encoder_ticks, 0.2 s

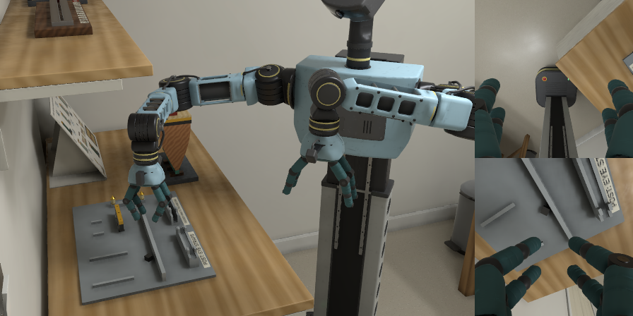R joints 68 73 -67 96 -97 87 98, 490 -398 165, 10 3 -99, -24 97 0, 28, tips 19 -21 131, 19 23 132, -19 24 132, -19 -23 131. L joints 104 18 -85 83 -78 101 -23, 474 29 311, 0 0 -100, 0 -100 0, 112, tips 19 66 131, 19 -66 131, -19 -66 131, -19 66 131. Torso joints 763. Base. Camera 1417 276 822, -83 -38 -41, -42 91 -1
2823,2879,1291,3145,948,3036,3164,28,19,-21,131,19,23,132,-19,24,132,-19,-23,131,3231,2252,1085,2998,1164,3197,1790,112,19,66,131,19,-66,131,-19,-66,131,-19,66,131,763,0,0,2048

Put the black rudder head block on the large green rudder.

2787,2848,1270,3087,911,3015,3372,22,19,-18,131,19,18,131,-19,18,131,-19,-18,131,3231,2252,1085,2998,1164,3197,1791,112,19,66,131,19,-66,131,-19,-66,131,-19,66,131,763,0,0,2048
